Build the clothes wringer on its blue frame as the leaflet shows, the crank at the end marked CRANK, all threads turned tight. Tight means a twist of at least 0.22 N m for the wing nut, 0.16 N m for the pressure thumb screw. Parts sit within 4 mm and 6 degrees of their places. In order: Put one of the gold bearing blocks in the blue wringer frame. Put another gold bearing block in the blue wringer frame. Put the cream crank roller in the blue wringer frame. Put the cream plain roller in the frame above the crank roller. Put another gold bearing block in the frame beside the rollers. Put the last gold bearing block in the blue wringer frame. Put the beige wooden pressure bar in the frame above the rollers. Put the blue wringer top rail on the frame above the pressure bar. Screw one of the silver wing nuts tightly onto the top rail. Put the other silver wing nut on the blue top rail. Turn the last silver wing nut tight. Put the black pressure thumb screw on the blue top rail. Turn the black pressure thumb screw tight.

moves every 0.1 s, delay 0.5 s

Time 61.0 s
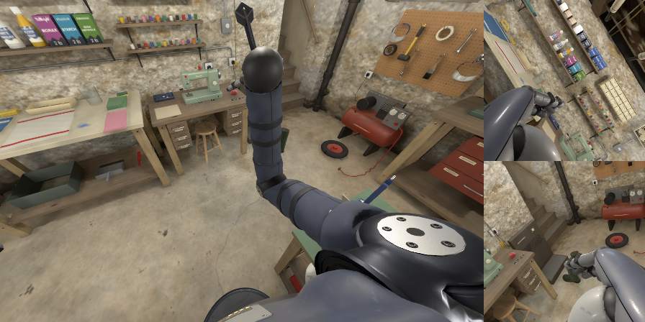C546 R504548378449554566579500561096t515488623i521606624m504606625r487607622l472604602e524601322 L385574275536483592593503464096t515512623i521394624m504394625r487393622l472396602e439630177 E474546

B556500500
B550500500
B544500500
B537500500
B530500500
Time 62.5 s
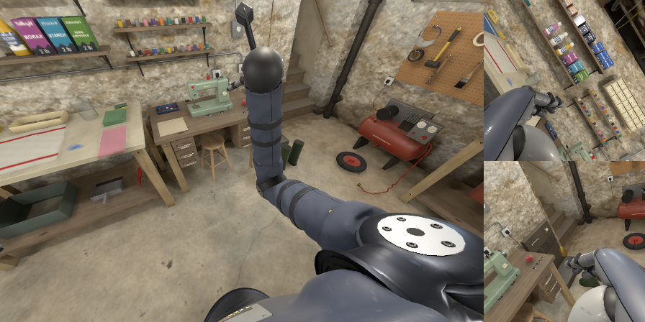C546 R504548378449554566579500561096t515488623i521606624m504606625r487607622l472604602e524601322 L385574275536483592593503464096t515512623i521394624m504394625r487393622l472396602e439630177 E474546

R501509499e500509500 L500509499e499510500
R500515499e500515501 L500514500e499516500
R500519500e500519500 L500519500e500519500
R500524501e500523498 L500524501e502521500
R500526500e501526497 L500527500e504521499
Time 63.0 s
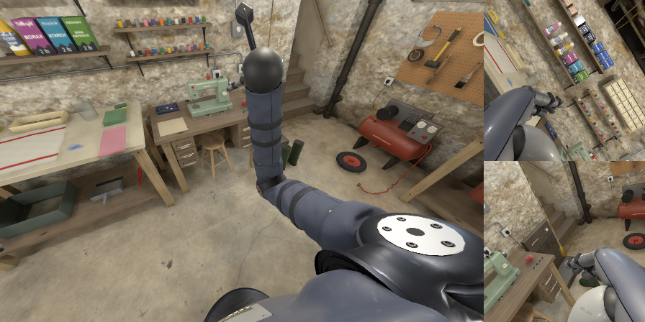C546 R504548378449554566579500561096t515488623i521606624m504606625r487607622l472604602e524601322 L385575275536483592593503464096t515512623i521394624m504394625r487393622l472396602e439630177 E474546

R500523500e501523498 L500524500e502521499
R500520500e500521500 L500520500e500520500
R500520500e500520500 L500520500e500520500
R500520500e500520500 L500519500e500520500
R500520500e500520500 L500520500e500520500
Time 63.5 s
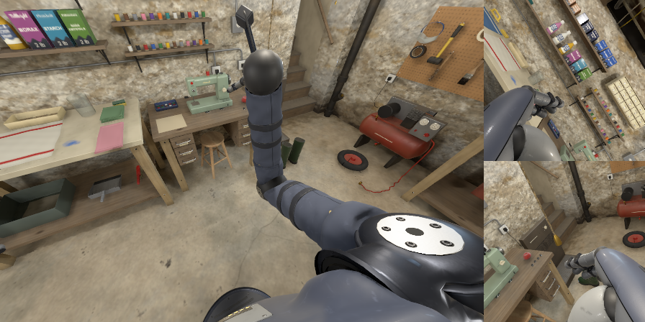C546 R504550378449554566579500561096t515488623i521606624m504606625r487607622l472604602e524602321 L385576275536483592593503464096t515512623i521394624m504394625r487393622l472396602e440630176 E474546

R500519500e500519501 L501519500e500520500
R500520500e500520500 L501520500e500520500
R500519500e499519501 L500519500e499520500
R500520500e499520500 L500520500e499521500
R500521500e500522500 L500521500e500521500
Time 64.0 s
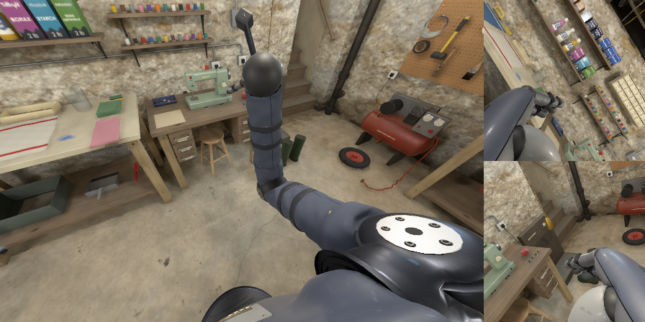C546 R504550378449554566579500561096t515488623i521606624m504606625r487607622l472604602e524603321 L385576275536483592593503464096t515512623i521394624m504394625r487393622l472396602e440630176 E474546

R500521500e500521500 L500521500e501521500
R501519500e500520501 L500520499e500520500
R501520499e500521500 L500520499e500521500
R500521499e500521500 L500521500e500521500
R500520500e500520500 L500520500e499521500
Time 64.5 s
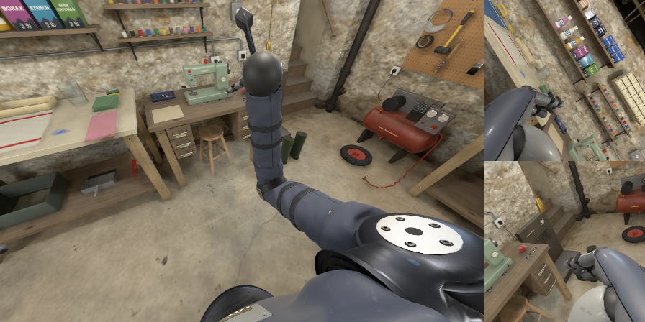C546 R504550378449554566579500561096t515488623i521606624m504606625r487607622l472604602e524603321 L385576275536483592593503464096t515512623i521394624m504394625r487393622l472396602e440630176 E474546

R500518500e500518502 L500518500e498521500
R500515500e499515504 L500514500e495521501
R500509500e499510503 L500509500e496514501
R500504500
hold
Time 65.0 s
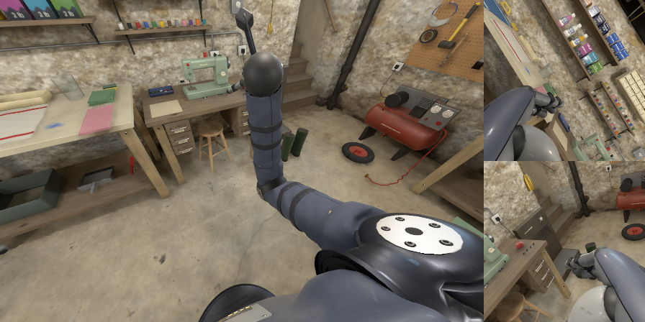C546 R504550378449554566579500561096t515488623i521606624m504606625r487607622l472604602e524602321 L385576275536483592593503464096t515512623i521394624m504394625r487393622l472396602e440630177 E474546

hold
hold
hold
L500501500
R500500500 B503500497
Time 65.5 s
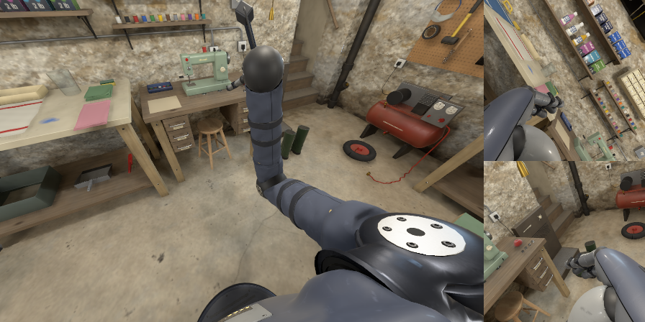C546 R504548378449554566579500561096t515488623i521606624m504606625r487607622l472604602e524601322 L385574275536483592593503464096t515512623i521394624m504394625r487393622l472396602e439630177 E474546

B507500491
B512500483
B517500476
R501501502 L500500502 B521499470
L500500502 B526499463
B531499458
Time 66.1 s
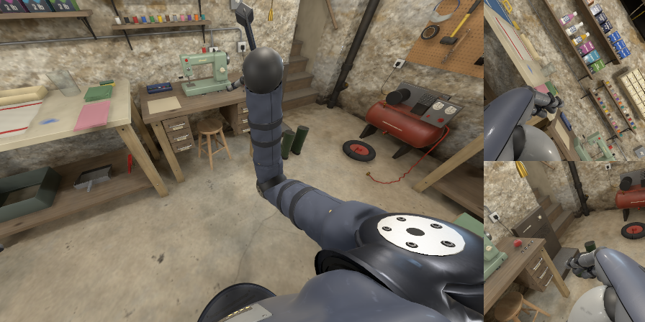C546 R504548378449554566579500561096t515488623i521606624m504606625r487607622l472604602e524601323 L385574275536483592593503464096t515512623i521394624m504394625r487393622l472396602e439630177 E474546

B535499453
R500501501 L500501502 B539498446
B542498441
B546497437
R501501501 B549497433
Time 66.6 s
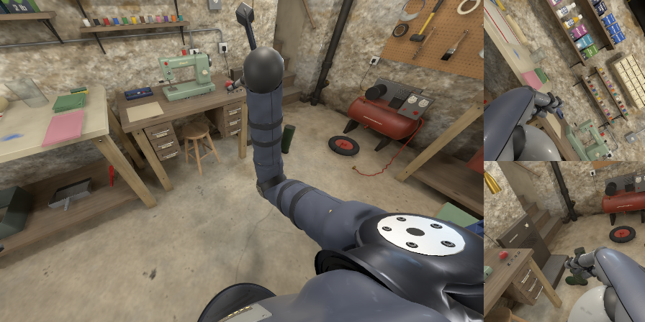C546 R505548378449554566579500561096t515488623i521606624m504606625r487607622l472604602e524601323 L385574275536482592593503464096t515512623i521394624m504394625r487393622l472396602e439630177 E474546

B552496429
B554496426
B557496423
B559496421
R501500501 L501500501 B560495418
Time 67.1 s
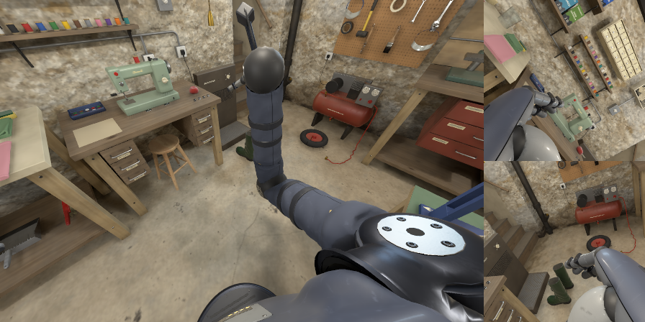C546 R505548378449554566579500561096t515488623i521606624m504606625r487607622l472604602e524601323 L385574275536483592593503464096t515512623i521394624m504394625r487393622l472396602e439630177 E474546

B560495417
B561495417
B562495417
B561495417
B560495418
